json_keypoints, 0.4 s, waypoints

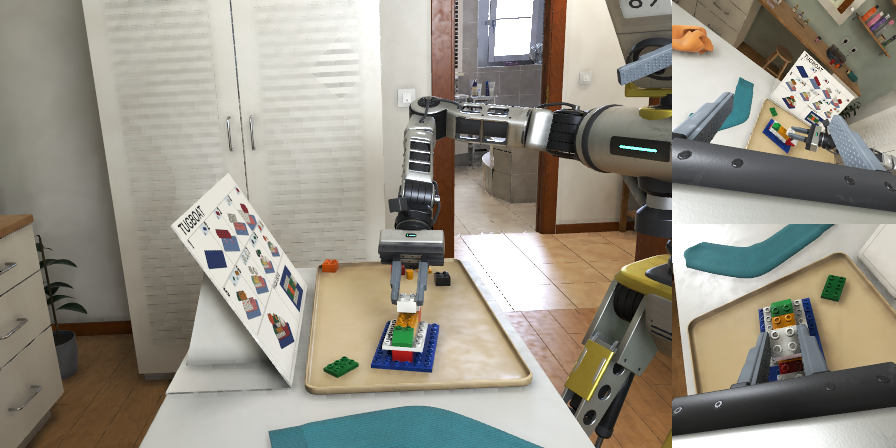R 504 -90 889, 44 61 -66, 81 -58 0, 30. L 360 232 1216, 84 -41 -36, -25 -87 42, 110. Base. Camera 935 713 1263, -35 -90 -26, -93 37 -5
{"right": {"points": [451.7, -164.2, 967.8, 483.9, -75.7, 889.2, 524.9, -105.2, 889.0]}, "left": {"points": [259.6, 281.6, 1258.5, 343.9, 175.3, 1243.3, 376.4, 288.5, 1188.2]}, "base": [0.0, 0.0, 0.000]}

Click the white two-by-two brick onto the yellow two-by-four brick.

{"right": {"points": [451.5, -162.4, 961.3, 495.7, -83.6, 881.7, 512.2, -95.5, 881.7]}, "left": {"points": [259.6, 281.9, 1258.5, 343.8, 175.6, 1243.2, 376.4, 288.8, 1188.1]}}
